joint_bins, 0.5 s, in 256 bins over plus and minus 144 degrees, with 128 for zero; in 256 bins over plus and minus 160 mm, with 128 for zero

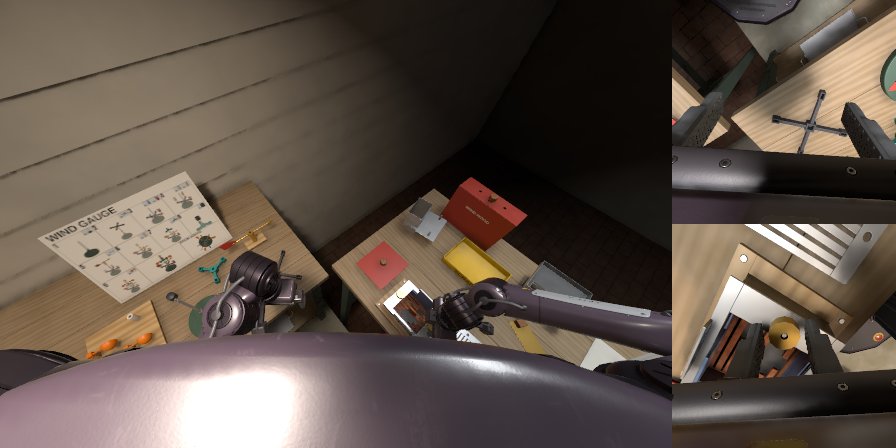R joints 34 69 -91 109 -39 -33 38, 247 -292 72, 0 0 -100, -97 23 0, 37. L joints -31 9 -16 135 -5 -103 23, 270 148 234, 0 0 -100, 0 100 0, 110. Torso joints 945. Base. Camera 123 -1 842, 54 1 -84, 1 -100 0

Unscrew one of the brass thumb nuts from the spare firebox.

123 128 134 128 127 128 184 86 128 128 128 128 128 128 128 255 128 128 128 128
